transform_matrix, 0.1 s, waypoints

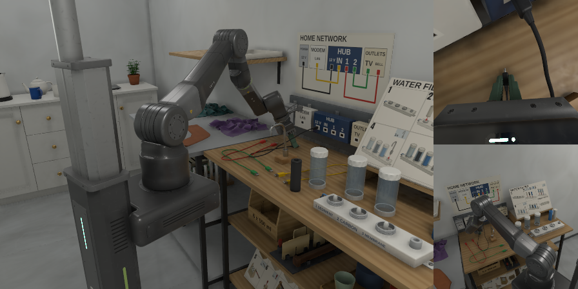R 776 6 822, 34 -28 -90, -63 -78 0, 11. Base. Camera -503 -806 1344, 66 68 -33, 71 -71 -3
matrix: 0.699 -0.632 0.335 0.776 -0.568 -0.775 -0.276 0.006 0.434 0.002 -0.901 0.822; gripper: 0.011
base: 0.000 0.000 0.000

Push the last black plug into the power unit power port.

matrix: 0.694 -0.638 0.333 0.776 -0.574 -0.770 -0.279 0.007 0.434 0.002 -0.901 0.852; gripper: 0.000
